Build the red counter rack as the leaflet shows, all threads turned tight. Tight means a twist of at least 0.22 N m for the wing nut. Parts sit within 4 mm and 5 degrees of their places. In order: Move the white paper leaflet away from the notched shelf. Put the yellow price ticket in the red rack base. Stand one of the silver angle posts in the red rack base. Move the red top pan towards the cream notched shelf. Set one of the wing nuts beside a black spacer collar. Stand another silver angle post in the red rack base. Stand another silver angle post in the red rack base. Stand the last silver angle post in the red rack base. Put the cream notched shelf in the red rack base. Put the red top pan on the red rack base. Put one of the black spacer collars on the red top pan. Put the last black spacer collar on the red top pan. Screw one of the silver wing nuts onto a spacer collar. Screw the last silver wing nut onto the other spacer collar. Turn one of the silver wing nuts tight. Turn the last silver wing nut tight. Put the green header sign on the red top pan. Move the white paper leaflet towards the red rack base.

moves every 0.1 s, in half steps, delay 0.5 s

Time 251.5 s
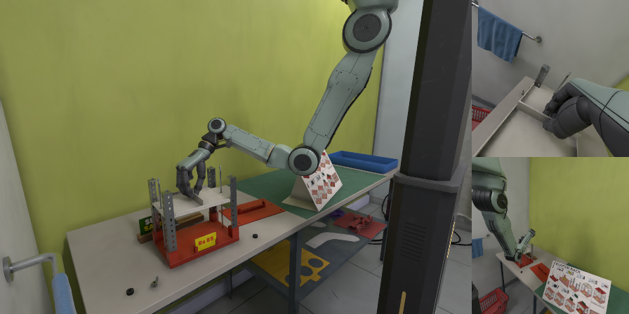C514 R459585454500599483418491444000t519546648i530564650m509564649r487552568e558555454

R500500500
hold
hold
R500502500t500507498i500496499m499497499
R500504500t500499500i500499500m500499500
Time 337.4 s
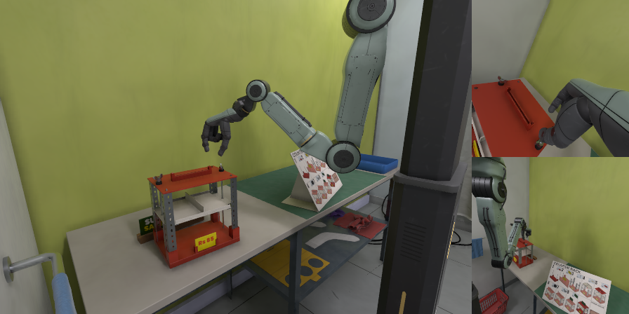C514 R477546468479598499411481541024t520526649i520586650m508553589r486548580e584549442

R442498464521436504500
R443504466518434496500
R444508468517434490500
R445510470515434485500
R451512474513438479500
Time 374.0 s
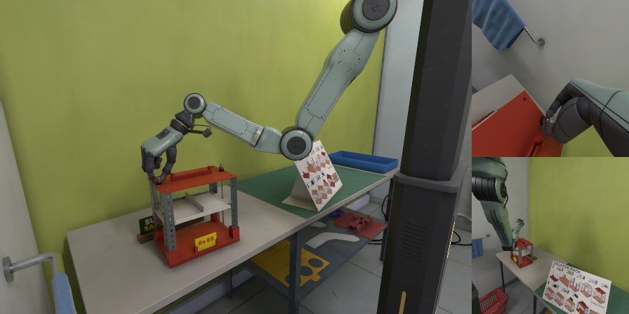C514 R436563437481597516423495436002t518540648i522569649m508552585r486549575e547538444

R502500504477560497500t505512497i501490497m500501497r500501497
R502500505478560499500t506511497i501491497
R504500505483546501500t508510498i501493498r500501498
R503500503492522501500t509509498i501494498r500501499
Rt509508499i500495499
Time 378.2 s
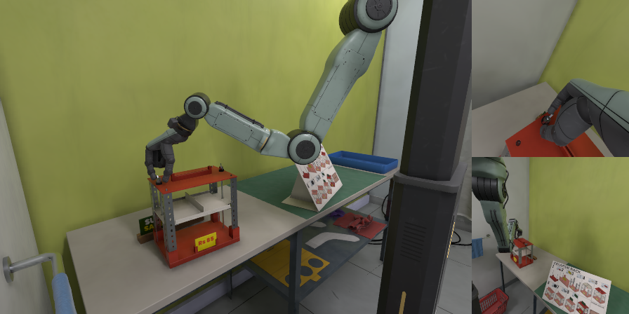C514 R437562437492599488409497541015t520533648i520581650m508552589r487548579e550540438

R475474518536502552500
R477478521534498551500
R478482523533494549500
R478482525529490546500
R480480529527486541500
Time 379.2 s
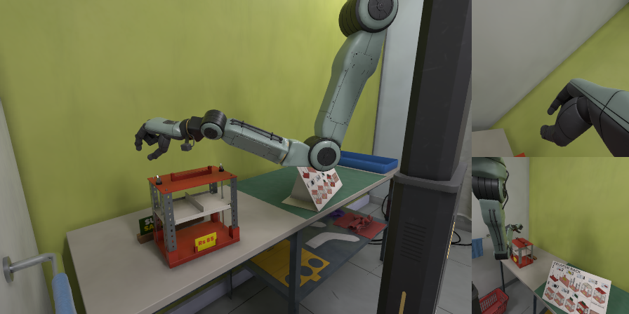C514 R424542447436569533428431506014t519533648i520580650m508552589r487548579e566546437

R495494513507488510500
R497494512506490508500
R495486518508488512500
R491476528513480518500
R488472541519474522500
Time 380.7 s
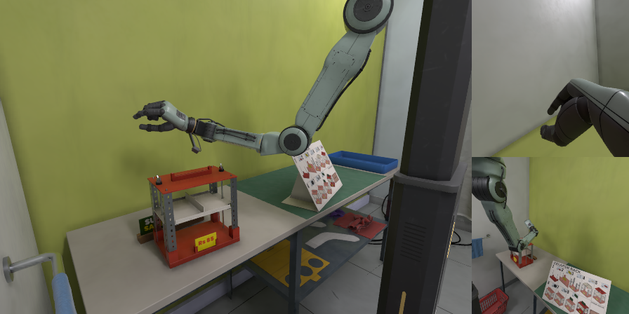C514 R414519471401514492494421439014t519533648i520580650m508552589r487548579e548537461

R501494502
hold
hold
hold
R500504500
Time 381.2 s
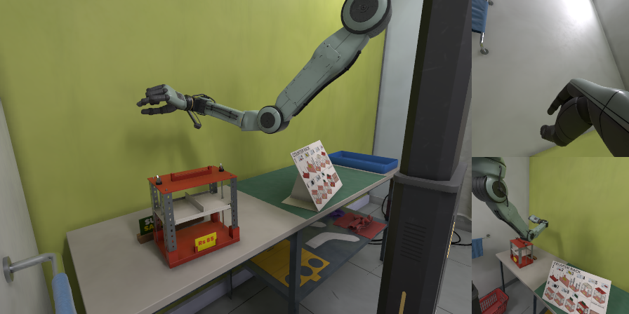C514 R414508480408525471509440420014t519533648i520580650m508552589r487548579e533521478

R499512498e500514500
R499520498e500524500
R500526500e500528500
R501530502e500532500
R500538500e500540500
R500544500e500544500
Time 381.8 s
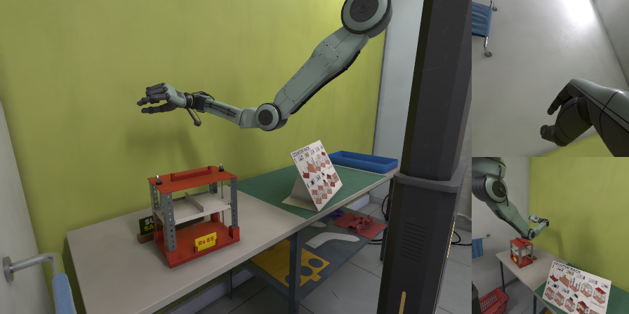C514 R414508481408527470510442419014t519533648i520580650m508552589r487548579e532520479

R500550500e502544499
R500552500e502542499
R500546500e502540499
R500538500e500540500
R500538500e500542500
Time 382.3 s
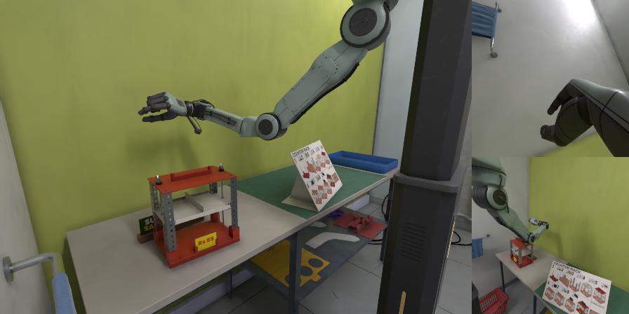C514 R414518481408527470510442419014t519533648i520580650m508552589r487548579e532528479

R500542500e500542500
R500540500e500542500
R500540500e500542500
R500542500e500542500
R500544500e502542499
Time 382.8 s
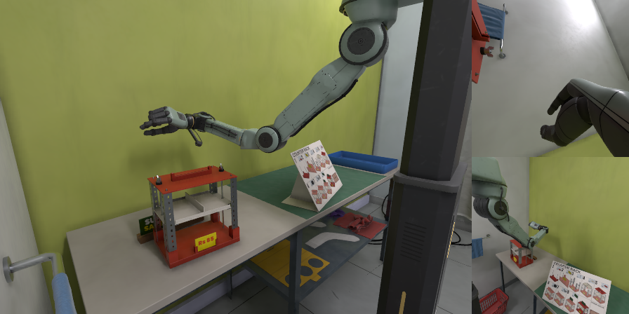C514 R414531481408527470510442419014t519533648i520580650m508552589r487548579e532540479

R502540499e502542499
R500538500e500540500
R500540500e500540500
R500540500e500540500
R500538500e500540500
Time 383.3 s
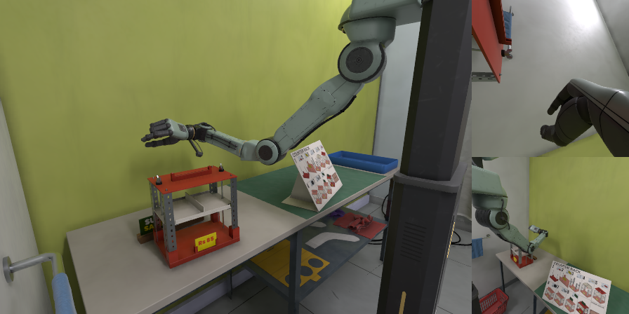C514 R414542481408527470510442419014t519533648i520580650m508552589r487548579e532552479

R500536500e500540500
R500540500e500542500
R500544500e502542499
R500542500e502542499
R500540500e500542500
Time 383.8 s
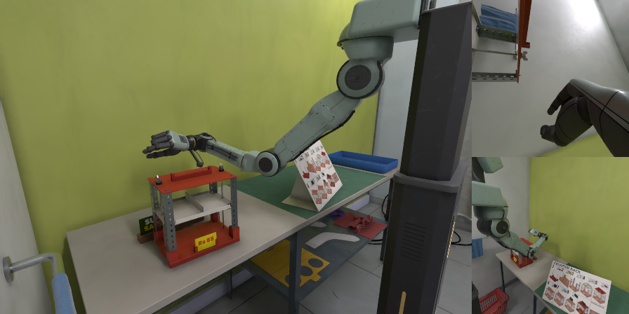C514 R414554481408527470510442419014t519533648i520580650m508552589r487548579e532563479

R500542500e500542500
R500542500e500542500
R500542500e502542499
R502540499e502542499
R502538499e500540500
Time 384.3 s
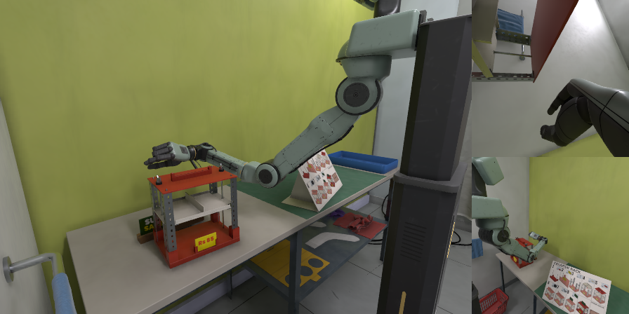C514 R414565481408527470510442419014t519533648i520580650m508552589r487548579e532575479

R500538500e500540500
R500540500e500540500
R500542500e500540500
R500540500e500540500
R500538500e500540500
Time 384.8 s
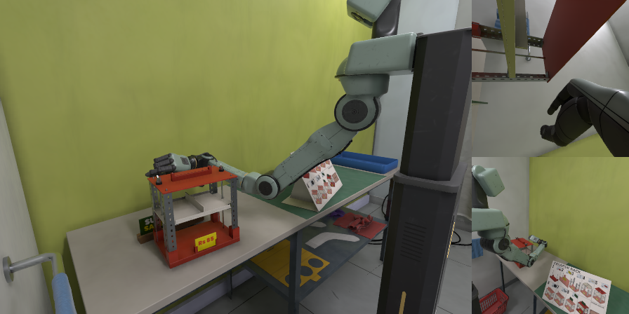C514 R414577480408527470510442419014t519533648i520580650m508552589r487548579e533587479

R501534502e500540500
R501530502e498540501
R500524500e498532501
R500516500e500520500
R500508500
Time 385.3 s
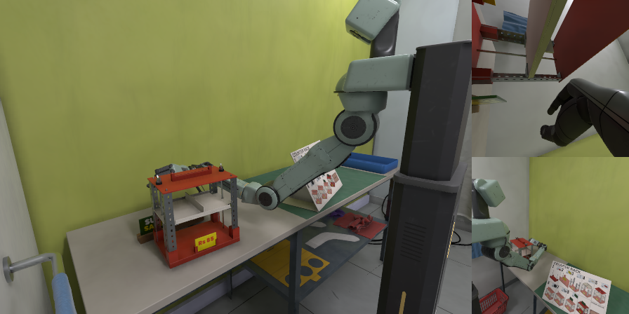C514 R414588480408527470510442419014t519533648i520580650m508552589r487548579e533598479

hold
hold
hold
R507510497508492503500
R516518491519482509500
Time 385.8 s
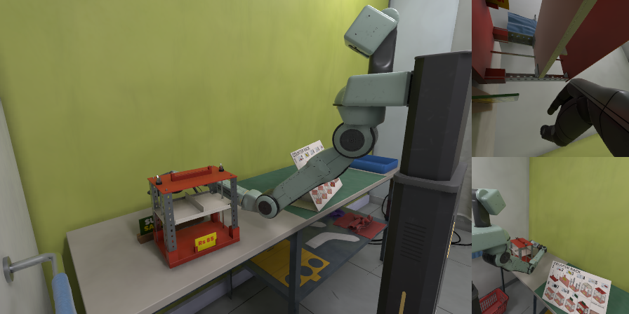C514 R414594481408527470510442419014t519533648i520580650m508552589r487548579e532607479

R523526488528472514500
R526532484534466518500
R529534481532466518500
R527530477526470515500
R521522478519476509500
R515516480513484505500
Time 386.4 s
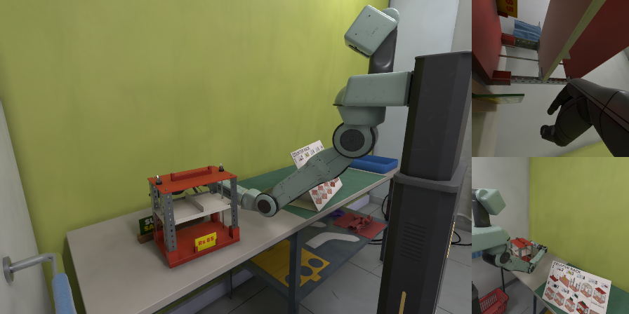C514 R416596479410526466517448416014t519533648i520580650m508552589r487548579e531605480

R508508488508492503500
R504504494
hold
R500502500500498500500
hold
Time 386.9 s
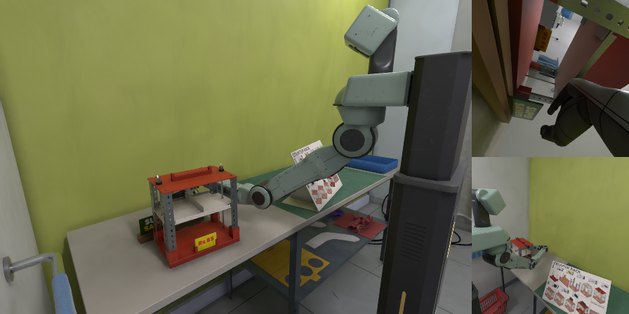C514 R423604473418524448547475415014t519533648i520580650m508552589r487548579e526598483

hold
R491512495502500499500i500496499
R484524489t500504501i501493500
R484528489t500504500
R488528492t500505500i500495500
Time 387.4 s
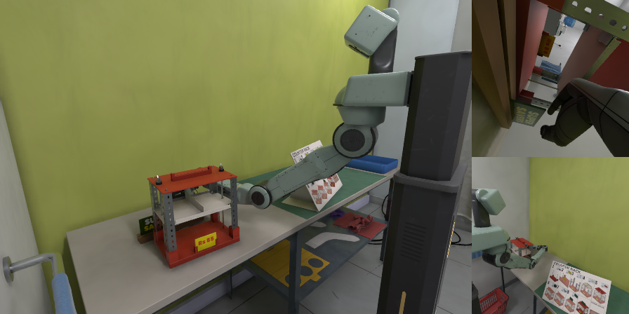C514 R424606471420524445551479416014t519533648i520580650m508552589r487548579e525598483

R491518495t500505500i501494500
R494510496i501494500
Rt500505500i501494500
Rt500505500i501494500
Rt500505500i500494500
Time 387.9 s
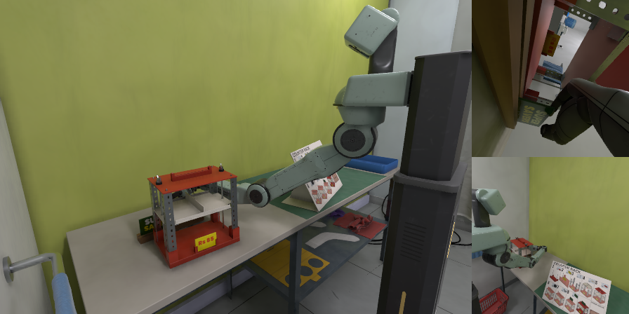C514 R422610470420525445551479416009t519535649i521574651m508552589r487548579e523596482

Rt500505500
Rt500503500i500498500
Rt501505498i501495498
Rt501509497i502490497m500500497r500500497
Rt501512495i502486495m500500496r500500496
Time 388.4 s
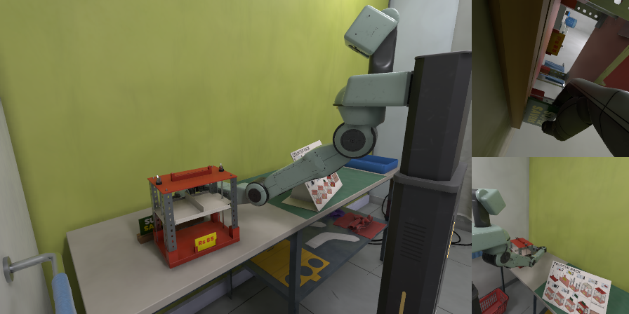C514 R420613469420525445551479416000t519542649i522566651m508552589r487548579e522595482

Rt501511496
R500498500t501512496m500500496r500500497
R500484500m500500496r500500497
R500466500m500500496r500500497
R499450503502502499500m500500496r500501497
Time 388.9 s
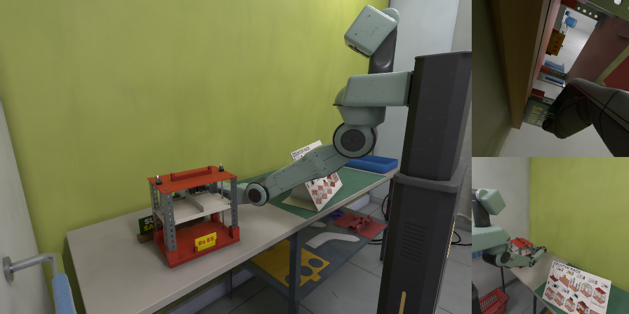C514 R420613469420525445551479416000t519545649i522564651m508552589r487548579e522595482

R498442510505504496500m500500496r500501497
R495428522509506490500
R492414532512508484500i502488496m500501497r500501497
R497398537519514478500
R502384534522518477500
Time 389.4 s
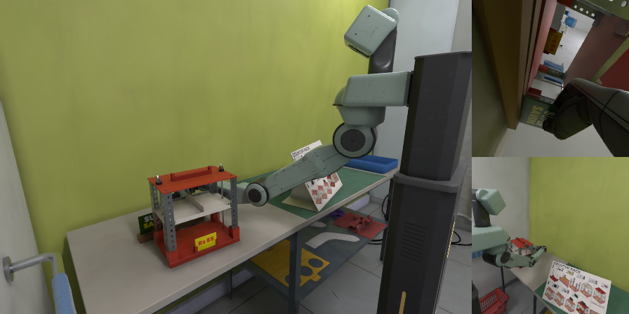C514 R420609469420525445551479416000t519544648i522562650m508552582r487548573e522595482

R513378520522518477500m500501499r500502499
R527378506520518480500
R537384490515514489500
R547390477507508497500
R557398466500500504500
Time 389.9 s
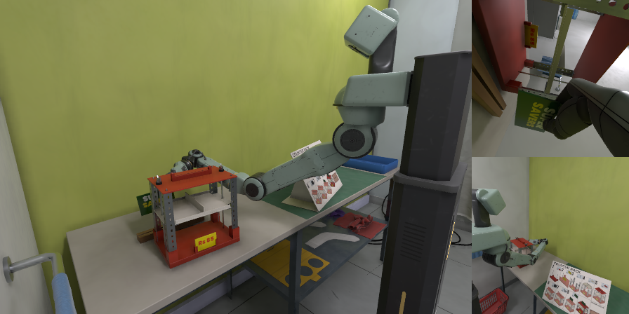C514 R419588476420541455541483411000t519545648i522563650m508553577r486550569e520589485

R565408460494492511500
R576424455488484516500
R585440449480476520500
R587460446477472521500
R583478445475470522500
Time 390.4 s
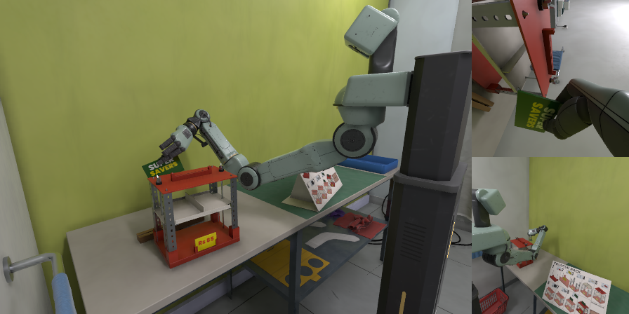C514 R427556477422558475526493404000t519545648i522562650m508554576r486552568e515580488

R571500453476472520500
R554520465479476516500
R529528482
R508528494495494502500
R500520500
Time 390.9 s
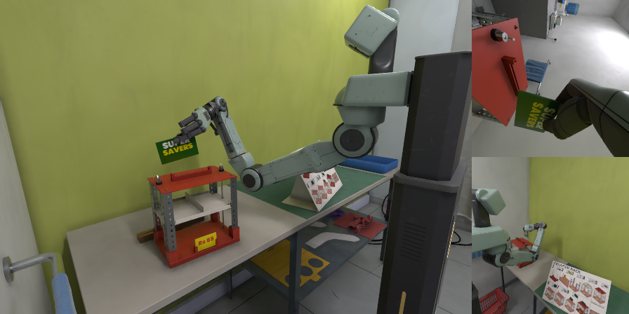C514 R449536463419541458541488410000t519545648i522562650m508554576r486552568e518584489

R498510501
hold
hold
hold
R502502499
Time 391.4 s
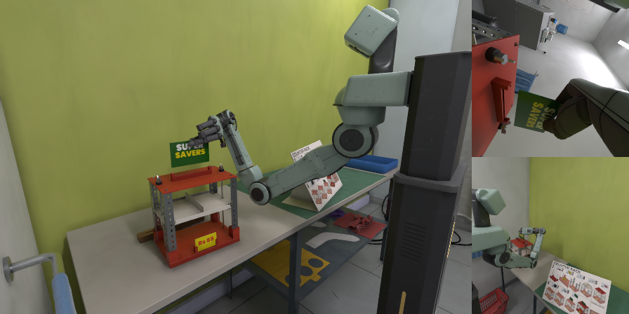C514 R461539455423525441556482419000t519545648i522562650m508554576r486552568e526597486

R501506497498498496500
R501508497
R502510499
R500510500
R500508500
R500510500
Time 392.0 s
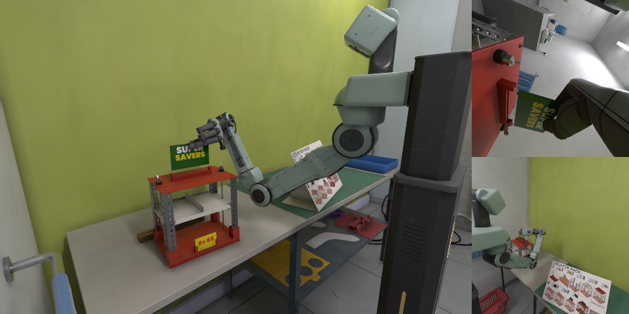C514 R461541455424525440556481420000t519545648i522562650m508554576r486552568e526597485

R500510500
R500510500
R500510500t502512497
R502510499
R502508499
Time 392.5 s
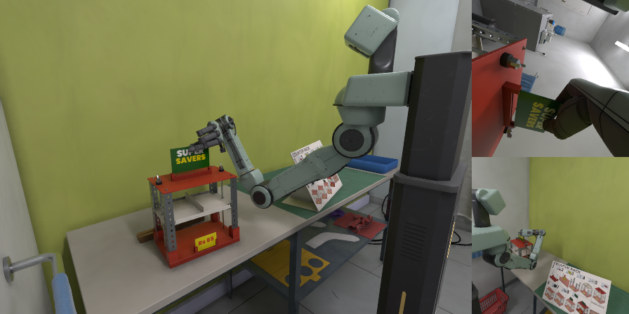C514 R461544454424526440557480420000t519545648i522562650m508554576r486552568e527599485

R501508502
R501510502
R500510500
R500510500
R500510500
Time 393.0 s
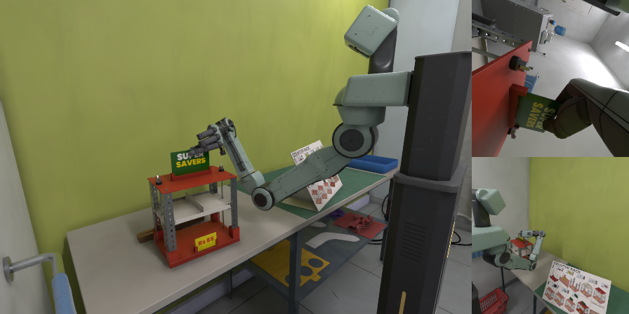C514 R461546454424526440557480420000t519545649i522563650m508554576r486552568e529601484

R500510500
R500506500
R500504500
R500504500499500498500
hold
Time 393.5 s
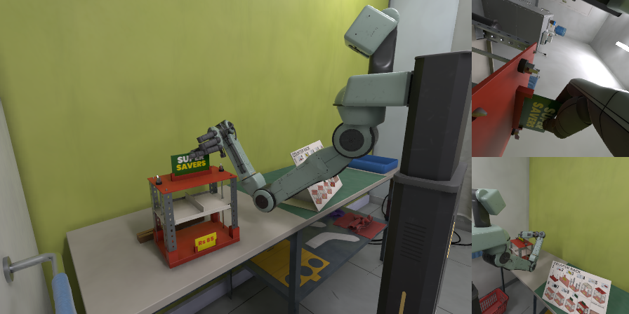C514 R461549454424526440557480420000t519545649i522563650m508554576r486552568e530602483

hold
R498504501t502506498i501494498
Rt501500500i500501500
Rt500499500
hold
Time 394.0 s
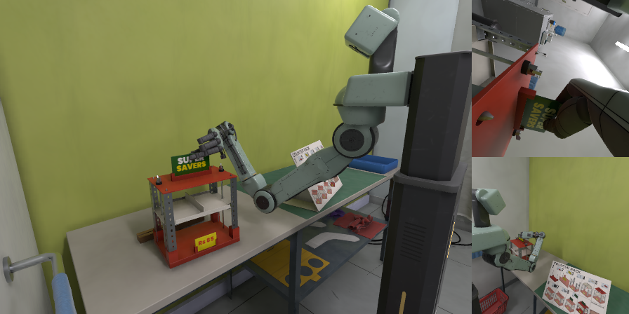C514 R461550454424525440557479420000t518546649i522563651m508554576r486552568e530603483

R500498500t501499500i500499500
R503494501t501499500i500501500
R510478507t501495500i500505500m500500501r500500501
R516464517498502501500t501492500i499511500m500499506r500498505
R508456542485510500500t501488500i498517499m500499507r500499506
R492458569469520499500t500489500i497518500m500500507r500499506
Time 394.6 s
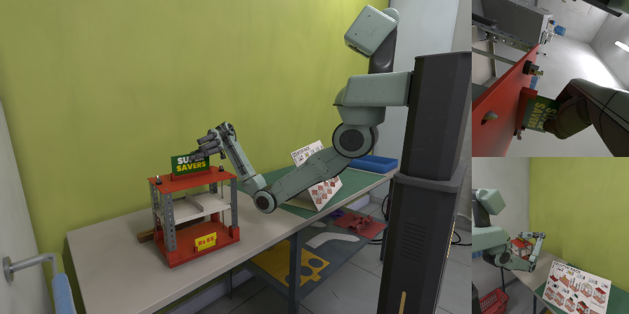C514 R461551455425526440557479420000t518544649i522565651m508554576r486552568e530603483

R476482589458528499500t500490500i498511499m500500504r500499506
R465508597453532499500t500495500r500498505
R463520589458532499500t500498500m500500503r500498504
R468522576465528500500t500501500
R475518557471522500500m499500503
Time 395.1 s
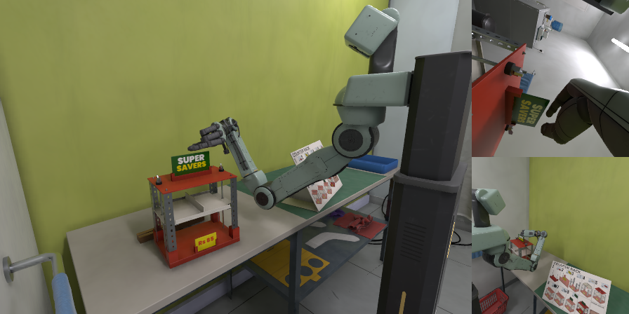C514 R463542461421521442552472419012t519534649i521576650m508553582r487551573e531601487

R481512541478516501500
R491508524489510500500m500500502
R497504508m500499502
hold
hold
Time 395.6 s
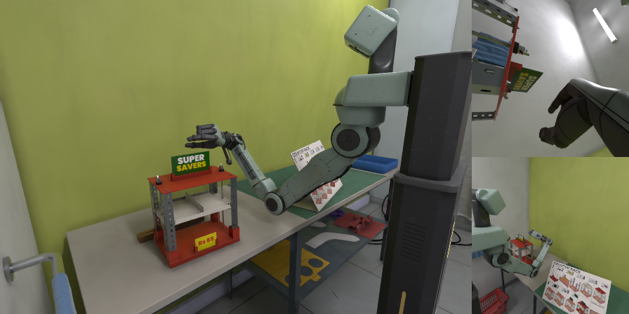C514 R454543485409504460531442424022t519528649i520584650m508553587r487548579e542609488

hold
Rt500497501i500504501m500500503
Rt500486502i500516502m499501518
Rt500473501i503528501m498521544
Rt501468499i507533498m499559554
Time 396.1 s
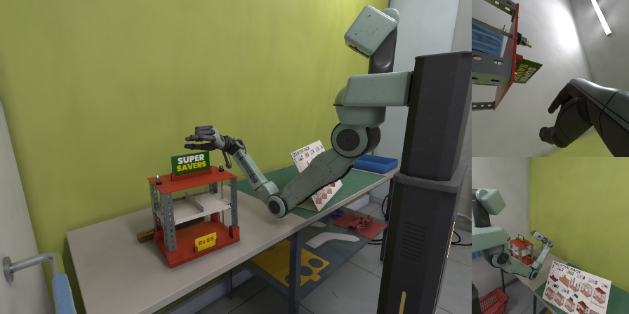C514 R452545490406501465527437427021t519528649i520584650m508552590r487548579e545611487

Rt501474497i510524497m499564540
Rt500483497m502550515
Rt500492498i504505499m502525501
hold
hold
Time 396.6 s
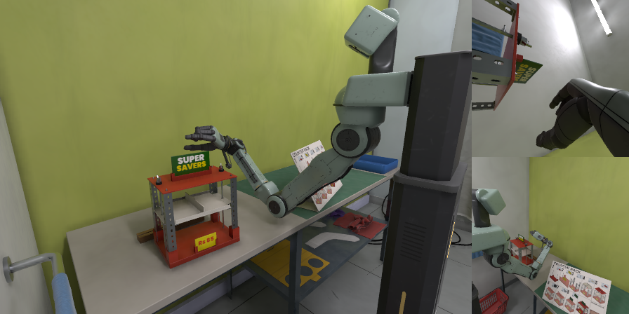C514 R452545490406501465526437427055t519509651i521606652m506561623r487548579e545611487

R500498500
R500494500
R500488500e502488499
R500480500e502480499
R502474499e502474499
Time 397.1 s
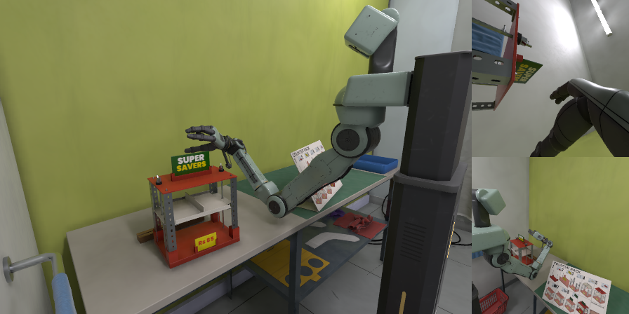C514 R452545490406501465526437427115t520487647i530626649m508625650r487548579e545611487

R500468500e502468499
R500460500e500460500
R500454500e498458501
R500452500e498458501
R500452500e498458501
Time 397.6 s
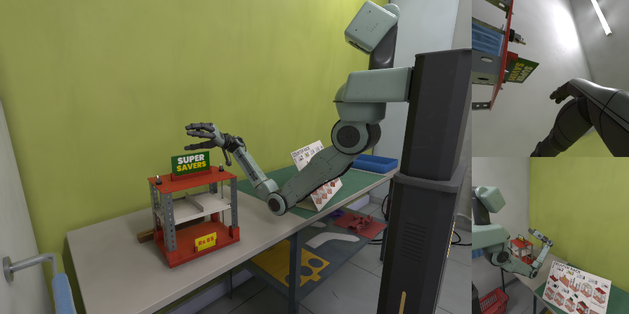C514 R452541490406501465526437427115t520487647i530626649m508626650r487548579e544609487

R500456500e500460500
R500460500e502462499
R500462500e502462499
R500460500e502462499
R500462500e502462499
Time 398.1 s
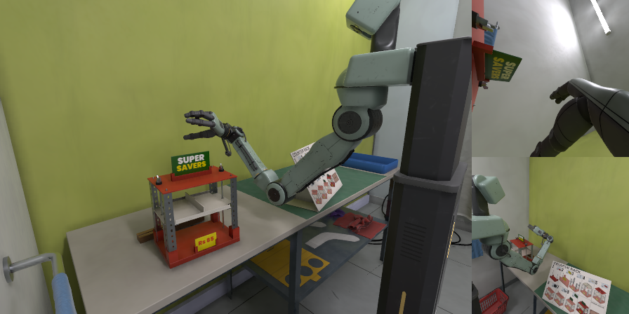C514 R452529490406501465526437427115t520487647i530626649m508626650r487548579e544598488

R500460500e502462499
R500462500e502462499
R500462500e502462499
R500460500e500462500
R500462500e502462499
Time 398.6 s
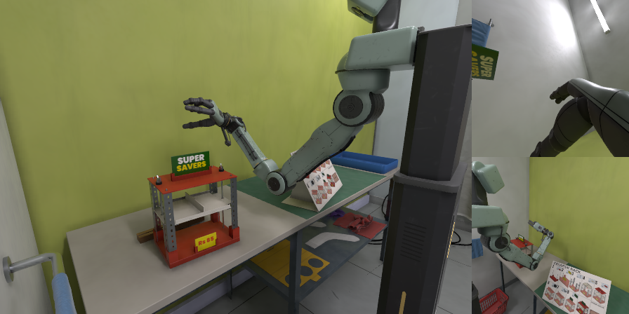C514 R452518490406501465526437427115t520487647i530626649m508626650r487548579e544586488

R500460500e502460499
R500460500e502460499
R500458500e500460500
R500460500e500462500
R500460500e500462500
